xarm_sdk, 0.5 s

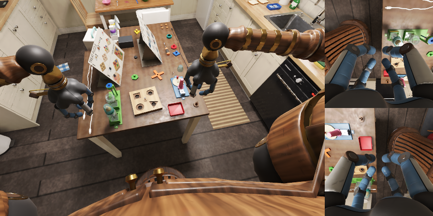R 480 -267 376, 0 0 -100, -71 71 0, 32, tips 0 -26 179, 25 0 179, 0 25 179, -25 0 179. L 480 273 375, 0 0 -100, 71 71 0, 32, tips 0 26 178, 25 0 178, 0 -25 178, -25 0 179. Base. Head -12 60. Camera 100 -14 936, 49 -10 -87, -20 -98 0
right.set_servo_cartesian([480.1, -266.8, 375.9, -179.9, 0.0, -134.9])
right.set_gripper_position(137)
right.move_thumb(0.0, -25.8, 178.6)
right.move_index(25.2, -0.3, 178.8)
right.move_middle(0.0, 25.4, 178.9)
right.move_ring(-25.2, -0.3, 178.8)
left.set_servo_cartesian([480.4, 273.0, 375.0, -179.9, -0.3, 135.0])
left.set_gripper_position(138)
left.move_thumb(0.0, 26.0, 178.5)
left.move_index(25.2, 0.0, 178.5)
left.move_middle(0.0, -25.2, 178.5)
left.move_ring(-25.2, 0.0, 178.5)
base.move(0.0, 0.0, 0.0)
head.move(-11.7, 60.1)

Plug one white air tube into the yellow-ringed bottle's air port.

right.set_servo_cartesian([480.1, -266.5, 375.9, -180.0, 0.0, -134.9])
right.set_gripper_position(138)
right.move_index(25.7, -0.1, 178.7)
right.move_middle(0.0, 25.8, 178.7)
right.move_ring(-25.7, -0.1, 178.6)
left.set_servo_cartesian([480.4, 273.3, 374.8, -179.9, -0.3, 135.0])
left.move_thumb(0.0, 25.3, 178.0)
left.move_index(25.5, 0.0, 178.5)
left.move_middle(0.0, -25.5, 178.4)
left.move_ring(-25.5, 0.0, 178.5)
base.move(7.9, 146.4, -6.1)
